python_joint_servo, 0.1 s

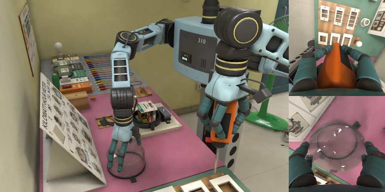R joints 91 -9 -112 54 -76 73 31, 505 75 49, 0 0 -100, -86 -50 0, 112, tips 19 -72 127, 19 73 127, -19 73 127, -19 -73 127. L joints 104 73 -78 99 -82 114 23, 432 388 301, 0 0 -100, 100 -9 0, 19, tips 19 17 130, 19 -18 130, -19 -17 130, -19 17 130. Torso joints 675. Base. Camera 834 663 612, -51 -73 -45, -81 58 -1
right.servo_j([1.581, -0.154, -1.957, 0.946, -1.326, 1.266, 0.533])
right.gripper.move(0.112)
right.move_thumb(0.019, -0.072, 0.127)
right.move_index(0.019, 0.073, 0.127)
right.move_middle(-0.019, 0.073, 0.127)
right.move_ring(-0.019, -0.073, 0.127)
left.servo_j([1.821, 1.274, -1.370, 1.725, -1.426, 1.988, 0.402])
left.gripper.move(0.019)
left.move_thumb(0.019, 0.017, 0.130)
left.move_index(0.019, -0.018, 0.130)
left.move_middle(-0.019, -0.017, 0.130)
left.move_ring(-0.019, 0.017, 0.130)
torso.move(0.675)
base.move(0.000, 0.000, 0.000)

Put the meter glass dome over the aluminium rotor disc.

right.servo_j([1.583, -0.148, -1.958, 0.956, -1.327, 1.264, 0.538])
right.move_thumb(0.019, -0.057, 0.132)
right.move_index(0.019, 0.043, 0.135)
right.move_middle(-0.019, 0.046, 0.135)
right.move_ring(-0.019, -0.042, 0.135)
left.servo_j([1.824, 1.270, -1.368, 1.721, -1.426, 1.993, 0.403])
left.gripper.move(0.005)
left.move_thumb(0.017, -0.010, 0.116)
left.move_index(0.021, 0.025, 0.098)
left.move_middle(-0.016, 0.025, 0.098)
left.move_ring(-0.016, -0.026, 0.098)
